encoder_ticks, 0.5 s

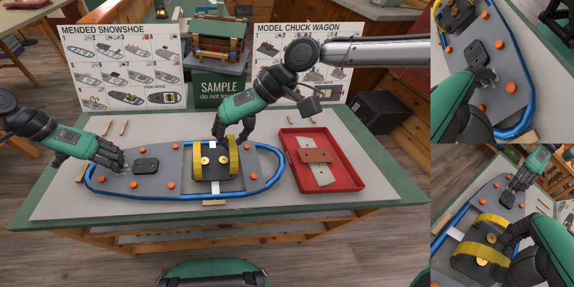R joints 122 52 -117 117 125 -47 -42, 405 -67 960, 0 -1 -100, -1 100 -1, 15, tips 15 32 124, 23 62 125, 7 62 125, -10 42 56, -22 42 51. L joints -43 101 36 111 114 -63 -69, 397 321 877, 1 24 -97, -1 97 24, 96, tips 15 29 114, 21 -122 114, 4 -123 115, -13 -123 111, -29 -119 90. Torso joints 235. Base. Head -3 43. Camera 138 -6 1281, 63 -4 -77, -6 -100 1
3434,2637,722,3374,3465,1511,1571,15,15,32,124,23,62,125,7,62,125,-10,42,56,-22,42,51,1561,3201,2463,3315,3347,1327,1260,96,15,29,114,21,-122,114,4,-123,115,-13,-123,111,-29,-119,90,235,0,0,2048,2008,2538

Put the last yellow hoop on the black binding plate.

3432,2634,724,3368,3467,1510,1568,1,16,44,120,23,56,123,6,57,122,-11,43,55,-21,42,51,1555,3216,2456,3315,3330,1330,1275,96,15,29,114,21,-123,113,5,-119,118,-13,-123,111,-28,-119,90,235,0,0,2048,2008,2538
